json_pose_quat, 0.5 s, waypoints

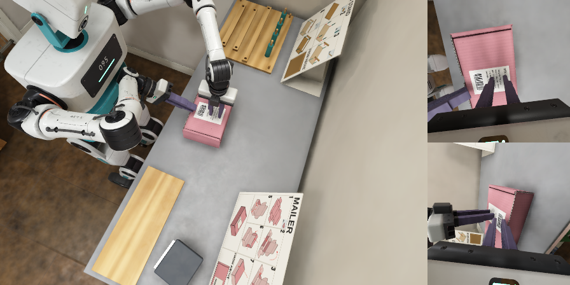R 418 64 104, 82 18 -54, -54 -3 -84, 13. L 511 84 89, 0 0 -100, 100 5 0, 26. Base. Camera 629 -389 959, -9 37 -92, 94 34 5
{"right": {"position": [0.418, 0.064, 0.104], "rotation": [0.388, -0.659, 0.578, -0.284], "gripper": 0.013}, "left": {"position": [0.511, 0.084, 0.089], "rotation": [0.002, 0.689, 0.724, 0.002], "gripper": 0.026}, "base": [0.000, 0.000, 0.000]}

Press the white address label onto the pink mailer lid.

{"right": {"position": [0.421, 0.008, 0.129], "rotation": [0.319, -0.687, 0.617, -0.213], "gripper": 0.060}, "left": {"position": [0.464, 0.082, 0.098], "rotation": [0.000, 0.690, 0.724, 0.000]}}
